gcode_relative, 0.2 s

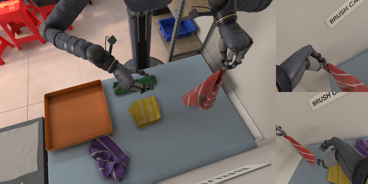R 513 -150 292, 7 86 -50, 100 -8 0, 35, tips 15 22 125, 24 72 125, 6 72 125, -10 40 66, -21 39 60. L 600 103 393, 42 1 -91, -91 -1 -42, 0, tips 15 -39 125, 23 -47 125, 5 -47 126, -10 -43 56, -22 -42 50. Base. Camera 829 -262 847, -44 10 -89, 28 96 -3

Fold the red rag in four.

T1 G91 G1 X0.0 Y0.0 Z0.0 A0.0 B0.0 C0.0 S34.2
